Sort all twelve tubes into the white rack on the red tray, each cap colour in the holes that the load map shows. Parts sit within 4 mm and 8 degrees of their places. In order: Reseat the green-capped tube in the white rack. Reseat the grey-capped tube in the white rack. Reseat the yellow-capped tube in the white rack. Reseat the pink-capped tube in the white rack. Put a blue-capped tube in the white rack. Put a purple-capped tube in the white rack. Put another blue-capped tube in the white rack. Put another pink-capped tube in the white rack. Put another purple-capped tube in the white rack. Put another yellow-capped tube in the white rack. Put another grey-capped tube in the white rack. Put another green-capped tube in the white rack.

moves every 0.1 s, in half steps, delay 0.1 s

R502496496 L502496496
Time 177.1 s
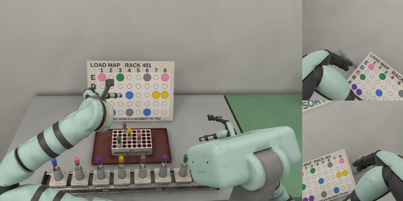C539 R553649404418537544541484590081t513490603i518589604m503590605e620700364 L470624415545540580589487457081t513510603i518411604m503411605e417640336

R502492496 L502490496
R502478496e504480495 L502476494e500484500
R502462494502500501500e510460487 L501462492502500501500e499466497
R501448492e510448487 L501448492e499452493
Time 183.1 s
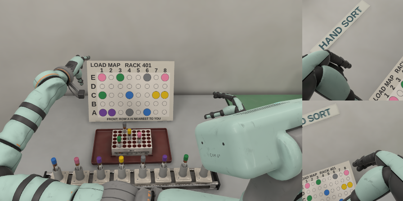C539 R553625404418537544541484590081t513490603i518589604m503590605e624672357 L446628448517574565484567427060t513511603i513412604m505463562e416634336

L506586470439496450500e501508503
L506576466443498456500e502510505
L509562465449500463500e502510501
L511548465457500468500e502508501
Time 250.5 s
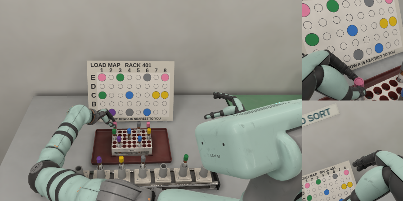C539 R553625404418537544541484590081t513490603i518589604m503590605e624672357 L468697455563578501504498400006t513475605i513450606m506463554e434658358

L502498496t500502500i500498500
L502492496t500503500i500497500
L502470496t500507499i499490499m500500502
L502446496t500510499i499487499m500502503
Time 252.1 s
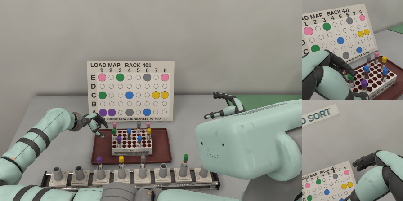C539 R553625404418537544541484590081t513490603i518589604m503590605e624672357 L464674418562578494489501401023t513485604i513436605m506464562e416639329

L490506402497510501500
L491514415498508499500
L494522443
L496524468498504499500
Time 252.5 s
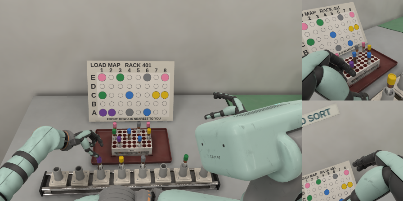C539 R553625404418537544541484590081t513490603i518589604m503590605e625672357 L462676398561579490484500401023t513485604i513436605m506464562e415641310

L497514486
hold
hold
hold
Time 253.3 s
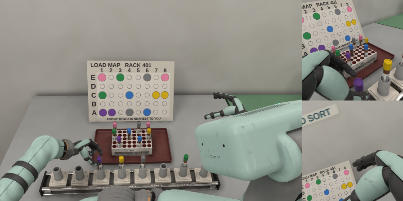C539 R553625404418537544541484590081t513490603i518589604m503590605e624672357 L462683396561578488482500402018t513482604i513439605m506464562e416645307

Lt500496500i500504500
Lt500496500i500504500
Lt500496500i500504500
Lt500496500i500504500
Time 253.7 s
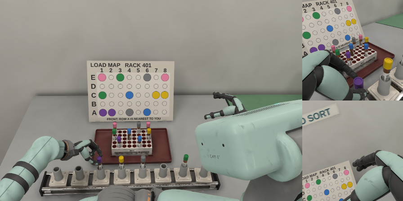C539 R553625404418537544541484590081t513490603i518589604m503590605e624672357 L462684396561579489482500402011t513478604i513443605m506464562e416646307

Lt500496500i500504500
Lt500496500i500504500
Lt500496500i500504500
Lt499500500
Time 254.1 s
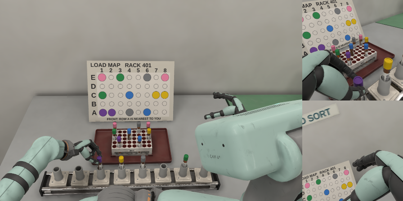C539 R553625404418537544541484590081t513490603i518589604m503590605e624672357 L462684396561579489482500402006t513474605i513447605m506464562e416646307

Lt500497499i501503499
L502496496t500493498i501507498m500500497
L502490496t501492498i501506498
L501474498t501491498i501507498
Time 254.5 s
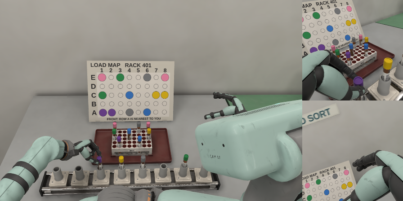C539 R553625404418537544541484590081t513490603i518589604m503590605e624672357 L462683396561579489482500402004t513473604i513449605m506463561e416645307

L503454499m500500497
L503438497
L503432499m500500497
L505440513502504501500
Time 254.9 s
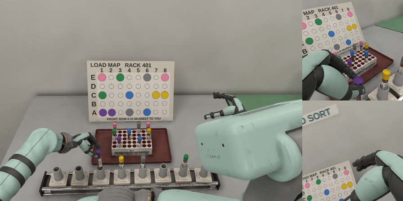C539 R553625404418537544541484590081t513490603i518589604m503590605e624672357 L462673396561579489482500402004t513472605i513449605m506463557e415641307

L510454533500510500500m500500497
L517470562501518498500
L523482584501526498500
L522488595500530500500e515490626
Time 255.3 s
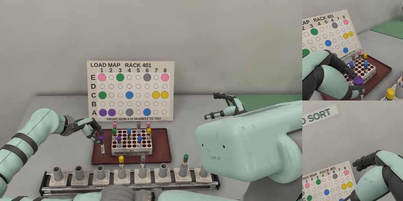C539 R553625404418537544541484590081t513490603i518589604m503590605e624672357 L464665406560578482472500404004t513472605i513449605m506463554e414635318

L520492596502530501500t501493498m500499499e530524628
L521500592502528501500e545552624
L524510586502524501500e556554618
L521524562504518502500
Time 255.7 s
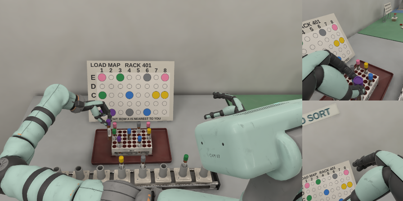C539 R553625404418537544541484590081t513490603i518589604m503590605e624672357 L468665427554578469451500413004t513472605i513449605m506462554e420638346

L516538533504510502500
L508552512
L504564502
L502560496
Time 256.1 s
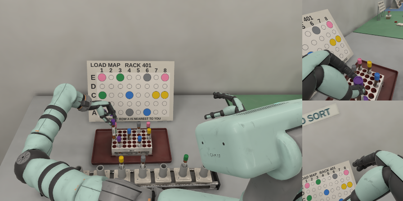C539 R553625404418537544541484590081t513490603i518589604m503590605e624672357 L470675434552578466445500417004t513472605i513449605m506462553e428646358

L502544496
L503524499
L503506499
hold
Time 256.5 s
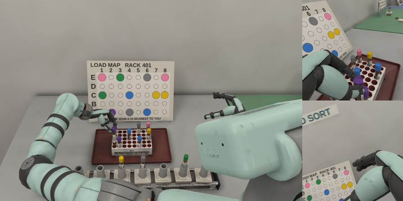C539 R553625404418537544541484590081t513490603i518589604m503590605e624672357 L470684434552578466445500416004t513472605i513449605m506462553e430652357

hold
L502500496
L502504496
L502510496
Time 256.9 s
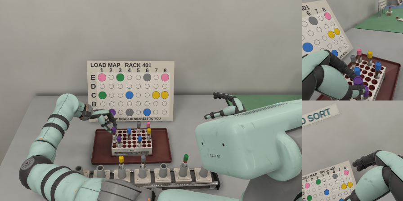C539 R553625404418537544541484590081t513490603i518589604m503590605e624672357 L470685434552579467445501416004t513472605i513449605m506462553e430652357

L502512496
L503508497
hold
hold
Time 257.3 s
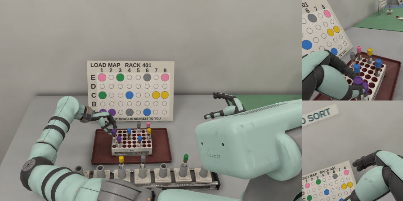C539 R553625404418537544541484590081t513490603i518589604m503590605e624672357 L470687434552579467445501416004t513472605i513449605m506462553e430653357

hold
L501510498
L501524498
L502528496
L502526496
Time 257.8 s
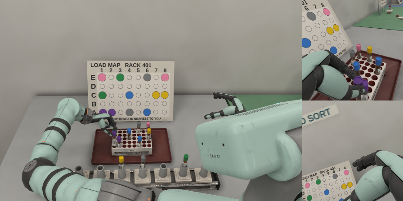C539 R553625404418537544541484590081t513490603i518589604m503590605e624672357 L470690434552579467445501416004t513472605i513449605m506462553e431655357

L501522498
L501516498
L503508497
hold
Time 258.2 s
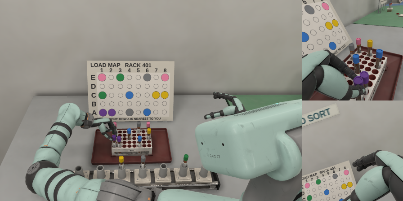C539 R553625404418537544541484590081t513490603i518589604m503590605e624672357 L470696434552579467445500416004t513472605i513449605m506462553e433658357

hold
hold
L501498498t500496499i500504499
L501500498t499500500i500501500
L502500496t500501500i500499500
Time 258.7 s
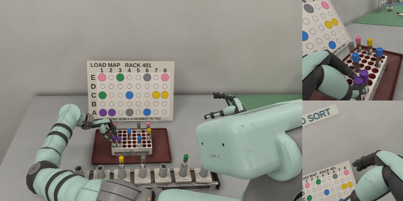C539 R553625404418537544541484590081t513490603i518589604m503590605e624672357 L470697434552579467445501416005t513473605i513449605m506462553e433658357

Lt500502500i500498500
Lt500502500i500498500
L501492498t500503500i500497500
L501470498t500508500i500492500m500500502
